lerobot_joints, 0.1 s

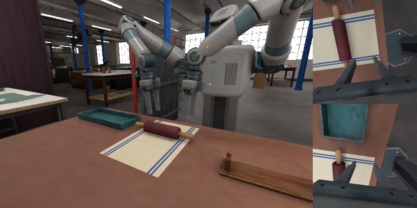R joints -27 129 10 139 -78 43 -24, 395 -329 73, 2 13 -99, -99 16 0, 66. L joints 123 -5 -120 107 118 -48 174, 453 -133 81, 0 -9 -100, -99 16 -1, 66. Torso joints 621. Base. Camera 1126 -10 310, -89 -37 -25, -38 92 -2
{"right_j1.pos": -27.4, "right_j2.pos": 129.2, "right_j3.pos": 9.6, "right_j4.pos": 139.2, "right_j5.pos": -77.9, "right_j6.pos": 42.7, "right_j7.pos": -24.1, "right_grip.pos": 51, "left_j1.pos": 122.5, "left_j2.pos": -5.3, "left_j3.pos": -120.2, "left_j4.pos": 106.5, "left_j5.pos": 118.0, "left_j6.pos": -47.8, "left_j7.pos": 173.9, "left_grip.pos": 52, "t1.pos": 620.7, "forward.pos": 0.0, "left.pos": 0.0, "turn_left.pos": 0.0}

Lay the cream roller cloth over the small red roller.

{"right_j1.pos": -33.4, "right_j2.pos": 131.0, "right_j3.pos": 10.5, "right_j4.pos": 139.8, "right_j5.pos": -84.8, "right_j6.pos": 38.4, "right_j7.pos": -17.8, "right_grip.pos": 51, "left_j1.pos": 125.8, "left_j2.pos": -7.0, "left_j3.pos": -127.4, "left_j4.pos": 112.2, "left_j5.pos": 119.1, "left_j6.pos": -36.6, "left_j7.pos": 174.2, "left_grip.pos": 52, "t1.pos": 619.8, "forward.pos": 0.0, "left.pos": -0.1, "turn_left.pos": 0.0}
